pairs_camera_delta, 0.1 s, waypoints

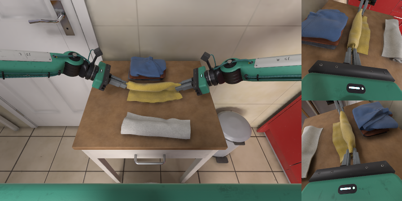R 121 -58 635, -82 22 53, 17 -78 60, 9. L -118 -70 640, 83 31 47, 5 79 -61, 5. Base. Head 0 52. Camera 1299, 0 -61 -79

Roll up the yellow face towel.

R: position x=+0 y=-13 z=-9 rotation rx=+2.8 ry=-2.2 rz=-2.5 grip=-5 | L: position x=+0 y=-3 z=-13 rotation rx=+2.8 ry=+0.2 rz=-1.0 grip=-5 | base forward=+0 left=+0 turn_left=+0.0 | head pan=+0.0 tilt=-0.8
